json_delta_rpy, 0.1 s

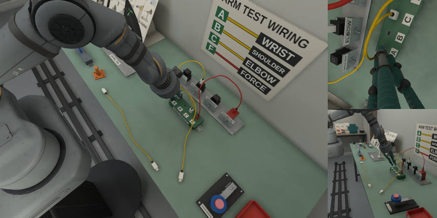R 560 -4 80, 44 -2 -90, -50 -83 -23, 19. Base. Camera 231 -270 706, 33 36 -87, 75 -67 1

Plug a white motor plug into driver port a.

{"arm": {"position": {"x": -0.5, "y": 0.4, "z": -2.1}, "grip": 0.08}}
